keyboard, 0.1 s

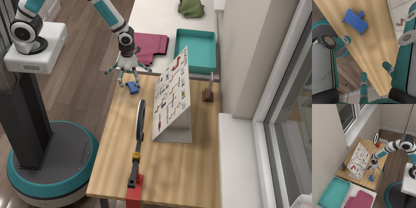R -89 1103 1229, 3 100 -3, 9 -3 -100, 100, tips 0 -58 147, 113 -37 129, 34 47 147, -34 47 147, -112 -36 130. Base. Camera 2045, 3 72 69, 100 -4 0

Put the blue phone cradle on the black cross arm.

> d1 f13 w16
